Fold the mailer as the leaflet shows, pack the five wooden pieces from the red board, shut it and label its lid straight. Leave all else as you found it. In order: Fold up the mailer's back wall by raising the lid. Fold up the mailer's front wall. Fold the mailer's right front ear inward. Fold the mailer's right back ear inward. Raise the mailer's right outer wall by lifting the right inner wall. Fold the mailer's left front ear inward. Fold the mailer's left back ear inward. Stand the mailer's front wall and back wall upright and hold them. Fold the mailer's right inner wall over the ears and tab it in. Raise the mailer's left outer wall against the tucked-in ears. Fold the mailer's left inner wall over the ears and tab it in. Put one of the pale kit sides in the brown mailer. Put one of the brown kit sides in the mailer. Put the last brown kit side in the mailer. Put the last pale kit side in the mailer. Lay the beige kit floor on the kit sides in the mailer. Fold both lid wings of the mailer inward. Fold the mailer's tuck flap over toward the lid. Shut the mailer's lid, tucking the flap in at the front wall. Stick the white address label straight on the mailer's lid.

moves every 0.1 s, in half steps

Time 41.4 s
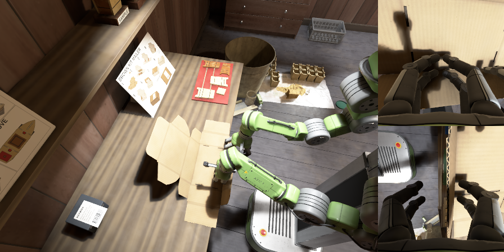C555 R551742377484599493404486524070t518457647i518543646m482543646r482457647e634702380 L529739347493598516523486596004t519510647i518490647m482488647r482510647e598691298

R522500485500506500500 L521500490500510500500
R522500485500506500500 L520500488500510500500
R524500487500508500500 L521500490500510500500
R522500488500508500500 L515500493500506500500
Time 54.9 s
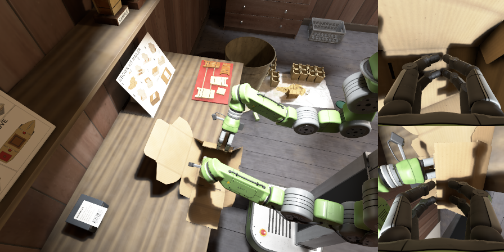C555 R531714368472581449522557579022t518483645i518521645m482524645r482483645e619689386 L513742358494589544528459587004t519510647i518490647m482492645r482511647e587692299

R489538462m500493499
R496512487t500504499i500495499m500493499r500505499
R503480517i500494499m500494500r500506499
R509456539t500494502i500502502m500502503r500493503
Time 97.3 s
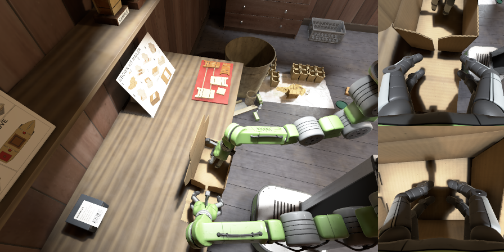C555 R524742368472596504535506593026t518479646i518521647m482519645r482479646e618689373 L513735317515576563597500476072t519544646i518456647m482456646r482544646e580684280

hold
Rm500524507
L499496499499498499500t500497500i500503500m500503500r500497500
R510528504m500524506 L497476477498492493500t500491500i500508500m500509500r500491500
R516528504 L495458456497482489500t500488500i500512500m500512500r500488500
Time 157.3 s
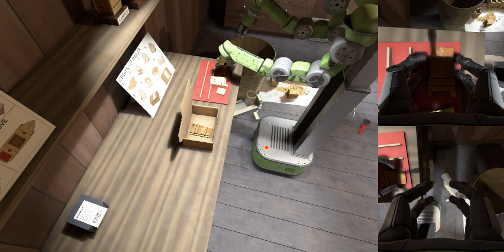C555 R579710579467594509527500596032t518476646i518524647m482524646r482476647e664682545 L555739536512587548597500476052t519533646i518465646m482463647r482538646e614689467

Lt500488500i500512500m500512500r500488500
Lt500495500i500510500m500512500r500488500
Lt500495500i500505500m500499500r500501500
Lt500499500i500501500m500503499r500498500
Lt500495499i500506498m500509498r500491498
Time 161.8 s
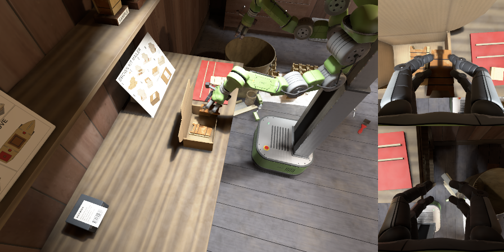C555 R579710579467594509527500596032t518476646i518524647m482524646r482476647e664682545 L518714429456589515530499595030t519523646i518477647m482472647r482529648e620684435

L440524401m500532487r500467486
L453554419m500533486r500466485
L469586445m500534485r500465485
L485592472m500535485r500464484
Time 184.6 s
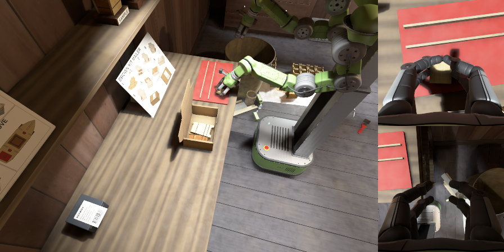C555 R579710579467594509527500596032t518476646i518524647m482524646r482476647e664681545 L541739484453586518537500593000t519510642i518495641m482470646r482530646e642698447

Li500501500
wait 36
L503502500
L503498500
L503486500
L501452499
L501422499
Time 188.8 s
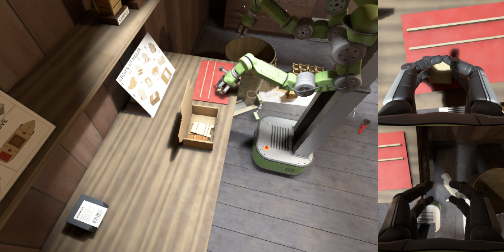C555 R579710579467594509527500596032t518476646i518524647m482524646r482476647e664681545 L541733484453586518537500593000t519510642i518495641m482470646r482530646e641696447

L503440500
hold
L501498499
hold
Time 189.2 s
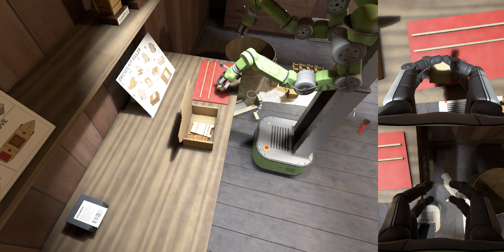C555 R579710579467594509527500596032t518476646i518524647m482524646r482476647e664681545 L541728484453587518537500593000t519510642i518495641m482470646r482530646e640694448

hold
hold
hold
L501454493
L498414479
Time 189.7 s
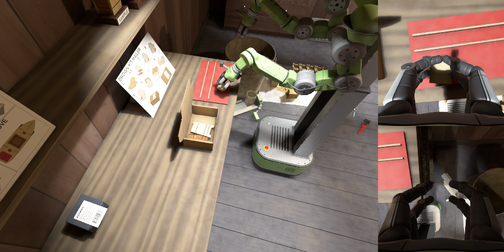C555 R579710579467594509527500596032t518476646i518524647m482524646r482476647e664682545 L541724483453587518537500593000t519510642i518495641m482470646r482530646e640693448

L490420446
L483456414500498497500e481486482
L472482396500496497500e477494478
L464496393499496499500e470494477
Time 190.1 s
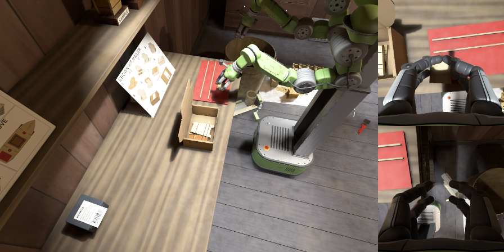C555 R579710579467594509527500596032t518476646i518524647m482524646r482476647e664682545 L537713467454587518536499593000t519510642i518495641m482470646r482530646e636689445

L455500396499496499500e460492475
L449500401499496499500e451488476
L444498402499496499500e446484473
L444498402499496499500e443482470
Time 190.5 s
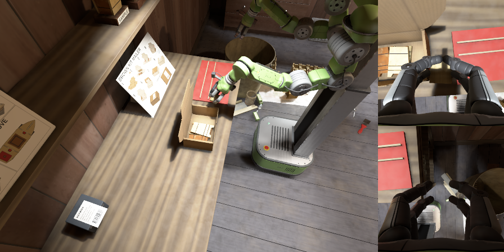C555 R579710579467594509527500596032t518476646i518524647m482524646r482476647e664682545 L526713446455588517533499594000t519510642i518495641m482470646r482530646e626686439

Re499498501 L446498403497496500500e441484466
L446502403497496500500
L446514406
L450532413
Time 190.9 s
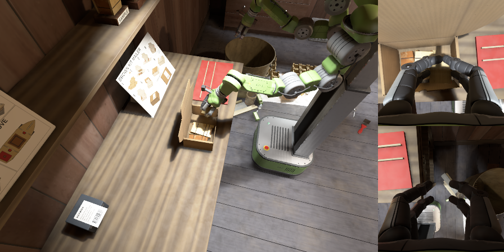C555 R579710579467594509527500596032t518476646i518524647m482524646r482476647e664681545 L513715425456589515531499595000t519510642i518495641m482470646r482530646e613682431

L463560431
L476584455
L490582479
L497560494t499500500m500521494r500479494
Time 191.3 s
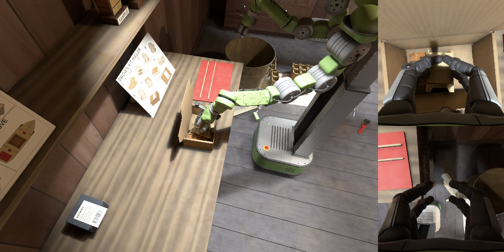C555 R579710579467594509527500596032t518476646i518524647m482524646r482476647e664681545 L507730414456589515531499595000t519510642i518495641m482470646r482530646e608684426

L503532503t500507502i500492503m500514497r500486497
Lt500520504i500477505m500501499r500500499
Lt500528504i500467505m500492500r500509500
L501498501t500522502i500473503m500490500r500510500
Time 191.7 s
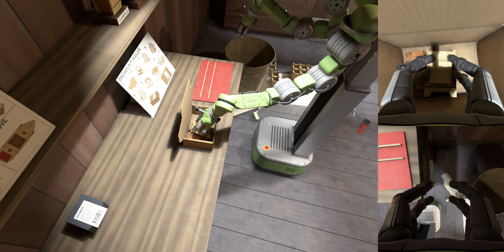C555 R579710579467594509527500596032t518476646i518524647m482524646r482476647e664681545 L507734414455588515531500595035t519528646i518476645m482468646r482532646e609686426

Lm500490500r500510500
Lt500504500m500495500r500504500
Lm500499500
hold
Li500499500
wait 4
L503498503
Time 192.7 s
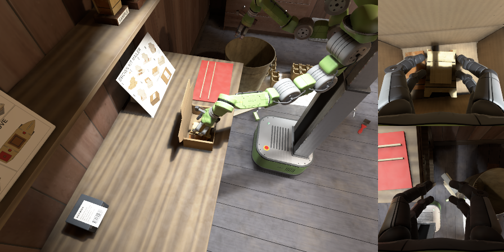C555 R579710579467594509527500596032t518476646i518524647m482524646r482476647e664681545 L507734414455588515531500595063t518540646i518460646m482460646r482540646e609686426

hold
hold
hold
L503474500
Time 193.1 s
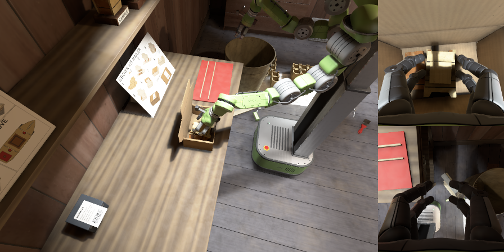C555 R579710579467594509527500596032t518476646i518524647m482524646r482476647e664681545 L507734414456588515531500595063t518540646i518460646m482460646r482540646e609686427

L504446501
L517416502
L533400509
L550408534
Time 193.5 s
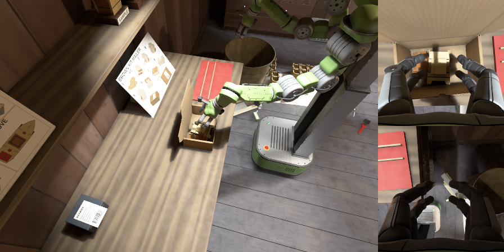C555 R579710579467594510527500596032t518476646i518524647m482524646r482476647e664681545 L511716415455588514531500595063t518540646i518460646m482460646r482540646e611681427

L564432564500500497500t500497500i500503500m500503500r500497500
L568464588498498493500t500492500i500508500m500508500r500491500e546506542
L567486601498498490500t500488500i500512500m500512500r500488500e545510546
L566498605498498487500t500488500i500512500m500512500r500488500e543508542
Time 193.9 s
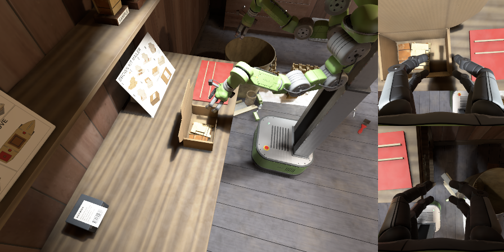C555 R579710579467594509527500596032t518476646i518524647m482524646r482476647e664682545 L526709434458590512529501596045t518530647i518469646m482468646r482532646e621682435

L567500603498498487500t500499500i500502500m500502500r500498500e539510540
Re499500501 L567502603498498487500t500494498i500509498m500509498r500491498e532518536
L569500605498498487500t500497500i500504500m500504500r500497500e530514532
L569498605498498487500r500496500e525512532
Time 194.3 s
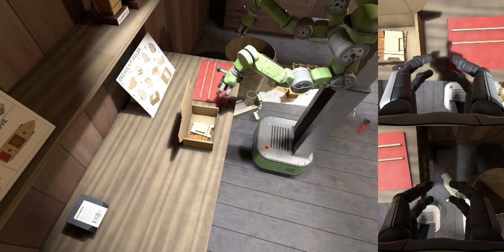C555 R579710579467594509527500596032t518476646i518524647m482524646r482476647e664681545 L540709456465593509527500596032t518524646i518476646m482475646r482525646e630685443

L564500598498500487500t500499500i500503500m500503500r500497500e522506526
L541502561t500492498i500512497m500512497r500488497e512500517
Lt500499500i500502500m500502500r500499500e503496506
L504502501t500502501i500497501m500497501r500503501
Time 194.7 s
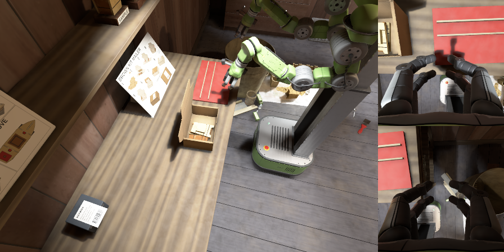C555 R579710579467594509527500596032t518476646i518524647m482524646r482476647e664682545 L547710466469595509527500596023t518521646i518482645m482481645r482519645e633686446

Lr500506502
Li500496501
B500504500
B501512501
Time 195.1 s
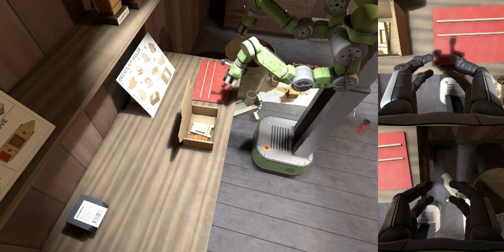C555 R579710579467594509527500596032t518476646i518524647m482524646r482476647e664682545 L547710466470595509528500596031t518524647i518477647m482476646r482524646e633686446

B501522502
B501531504
B502539505
B502546505
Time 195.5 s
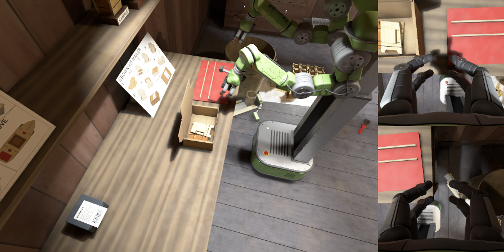C555 R573710564467594509526500597032t518476646i518524647m482524646r482476647e660682533 L542710450470595509526500596031t518524647i518477647m482476646r482524646e629686434

B502552505
B502557506
B503561507
B503564507
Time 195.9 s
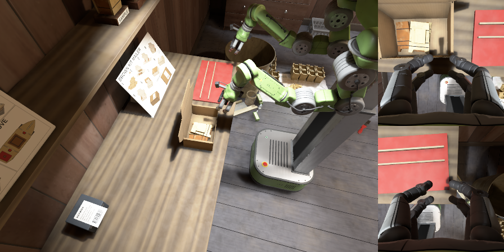C555 R564710538467594508524500597032t518476646i518524647m482524646r482476647e651682510 L535710424469595508525500597031t518524647i518477647m482476646r482524646e623686410

B503566507
B503566507
B503565507
B502563507
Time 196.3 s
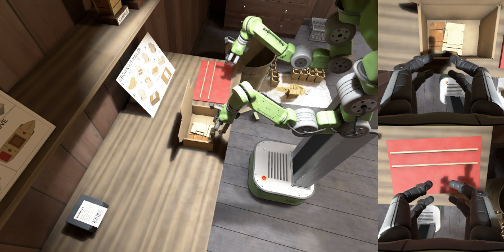C555 R553710508467594508522500597032t518476646i518524647m482524646r482476647e642682482 L527710393469595508523499597031t518524647i518477647m482476646r482524646e615686381

B502560507
B502555506
B502549505
B502543505
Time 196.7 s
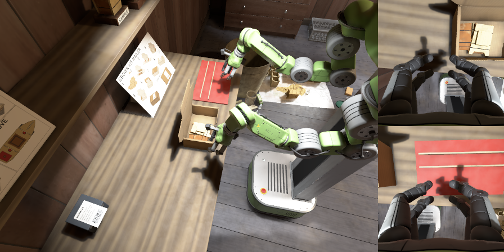C555 R546709483467594507521500598032t518476646i518524647m482524646r482476647e635682458 L522710368469595507521499598031t518524647i518477647m482476646r482524646e610686357

B502535504
B501527503
B501518502
B501510501
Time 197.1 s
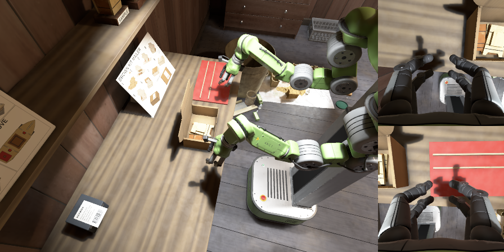C555 R543709472466594507520500598032t518476646i518524647m482524646r482476647e631682446 L520710356469595507520499598032t518524647i518476647m482476646r482524646e607686345

hold
hold
hold
hold
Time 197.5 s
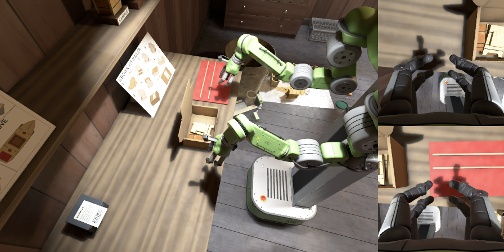C555 R543710473466594507520500598032t518476646i518524647m482524646r482476647e630682445 L520710357469595507520500598032t518524647i518477647m482476646r482524646e607686344

hold
R500496494500496500500 L500498497500504500500
R488484489500478500500e480500506 L490484507501522501500
R476472485499460501500 L481470517501542501500
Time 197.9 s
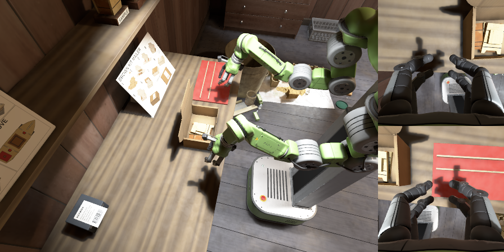C555 R541707470466594503509500600032t518476646i518524647m482524646r482476647e629682446 L518708358470595511531499595032t518524647i518476647m482476646r482524646e605685344

R468466481499450501500 L476464522501550501500
R467466479499448501500 L475464523503552500500
R470466479499448501500 L476464522503554500500e449474498
R471464478499448501500 L475464520503554503500
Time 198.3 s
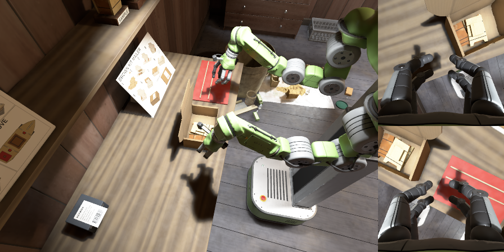C555 R533701466467594489471501596032t518476646i518524647m482524646r482476647e621677449 L512700363476594523565498576032t518524647i518476647m482476646r482524646e596679344

R468464478499448501500 L475464520503552503500
R468464478499448501500 L475462520503552500500
R468464478499448501500 L476462522503552500500
R468466478499448501500 L474464522503552503500
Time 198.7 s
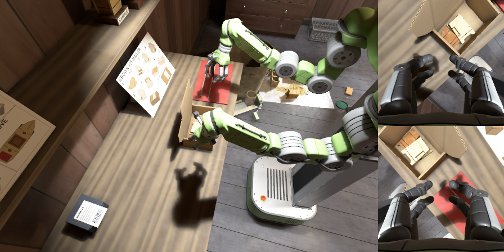C555 R526693461473593476436501577032t518476646i518524647m482524646r482476647e611668452 L507693368487594532589497545032t518524647i518476647m482476646r482524646e585670344

R467466479499448501500e437468517 L474466522503552503500
R466466481499448501500 L471468522503552503500
R461470482499448501500 L466472520501552501500
R457474487499448501500 L462476519501552501500
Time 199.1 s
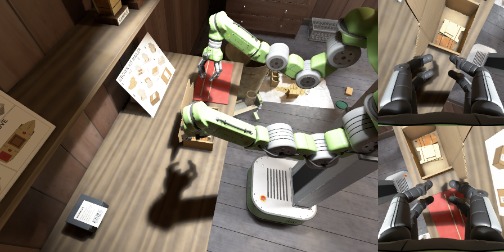C555 R518687457485593467412502547032t518476646i518524647m482524646r482476647e598659455 L500687373500593536600497507032t518524647i518476647m482476646r482524646e573659345

R453478491499448501500 L461480518503552503500
R450484497499452501500e456472508 L456484516503548503500e435436510
R446488501500472503500e431466514 L449488515503532503500e437444511
R441494507e439460511 L445492514
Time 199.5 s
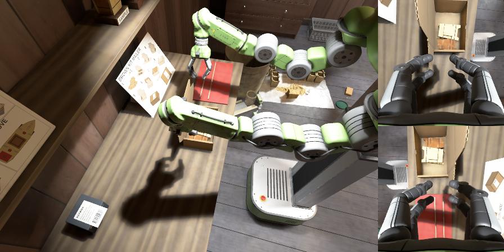C555 R506685456494593463402502520032t518476646i518524647m482524646r482476647e583649458 L489685377511592537597497478032t518524647i518476647m482476646r482524646e560646347

R442498508e446456510 L444498512500502503500
R461498506 L462496508
R486496503 L487496502
hold
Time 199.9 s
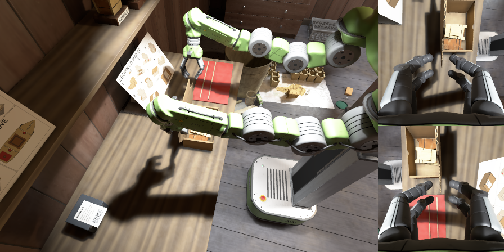C555 R499685457494593463402502521032t518476646i518524647m482524646r482476647e576642459 L482685378510593536597498477032t518524647i518476647m482476646r482524646e552641348

hold
hold
R503500500500500500500
hold
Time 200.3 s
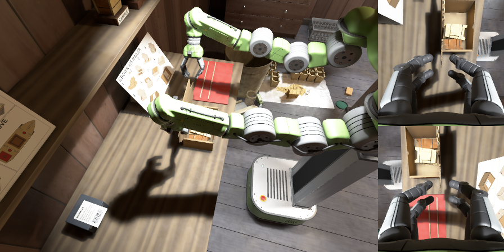C555 R499685458494593463402502521032t518476646i518524647m482524646r482476647e576643460 L482684378510593536597499478032t518524647i518476647m482476646r482524646e552642348

L504500499
R506498500 L507500498
hold
hold
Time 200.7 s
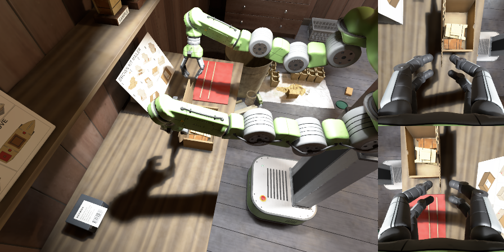C555 R499685458494593463402501521032t518476646i518524647m482524646r482476647e576643460 L482684378509593536597499478032t518524647i518476647m482476646r482524646e552642348

hold
R503516491 L506516506
R500534483 L507534513
R500544480 L507544515
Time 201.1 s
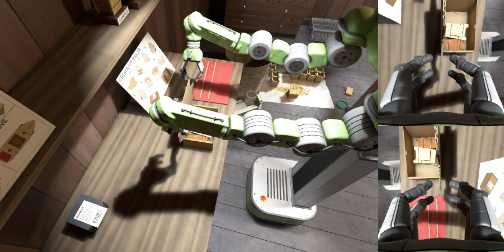C555 R499689456494593463402502521032t518476646i518524647m482524646r482476647e576646459 L483689380510593536597499478032t518524647i518476647m482476646r482524646e553645349

R498542482 L506542517
R500544480 L507540515
R500538483 L509538514
R503522489 L506522508500500500500
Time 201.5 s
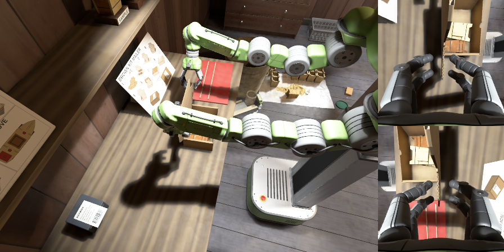C555 R497698452494593463402502521032t518476646i518524647m482524646r482476647e576652457 L483698383510593536597498478032t518524647i518476647m482476646r482524646e553652351

R504506496 L506508503
hold
Rt500502500i500497500m500498500r500503500 Lt500497500i500503500m500502500r500498500
Rt500505500i500495500m500495500r500505500 Lt500495500i500505500m500505500r500496500
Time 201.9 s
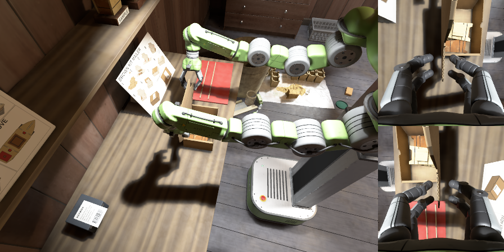C555 R497699452493593463402501521029t518477646i518523647m482523646r482477646e576653456 L483698383510593536597498478029t518523647i518478647m482477646r482523646e553653351

Ri500495500 Lt500495500i500505500r500496500
Rt500504500i500495500m500495500r500505500 Lt500495500i500505500m500505500r500496500
Rt500504500i500495500m500495500r500505500 Lt500495500i500505500m500505500r500496500
Rt500504500i500495500m500495500r500505500 Lt500495500i500505500m500505500r500496500
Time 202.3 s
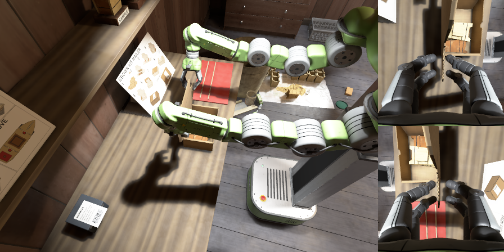C555 R497699452494593463402501521017t518483646i518517647m482517646r482483647e576653456 L483699383510593536597498478016t518516647i518484647m482483646r482518646e553653351

Rt500504500i500495500m500495500r500505500 Lt500495500i500505500m500505500r500496500
Rt500504500i500495500m500495500r500505500 Lt500495500i500505500m500505500r500496500
Rt500504500i500495500m500495500r500505500 Lt500495500i500505500m500505500r500496500
Rt500504500i500494500m500495500r500505500 Lt500495500i500505500m500505500r500496500
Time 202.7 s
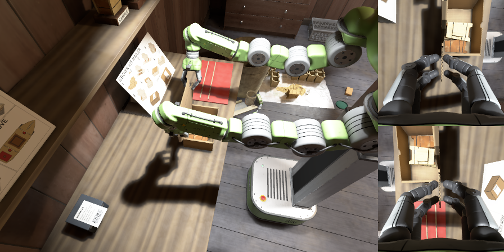C555 R497699452493593463402501521007t518488646i518511647m482512647r482489647e576653456 L483698383510593536597498478005t519510647i518489647m482489647r482514646e553652351

Rt500504500i500494500m500495500r500505500 Lt500495500i500505500m500505500r500496500
Rt500504500i500494500m500495500r500505500 Lt500495500i500505500m500505500r500496500
Rt500504500i500499500m500495500r500505500 Lt500500499i500501500m500505500r500495500
Rt500501500i500497499m500499500r500502499 Lt500501499m500501500r500495500
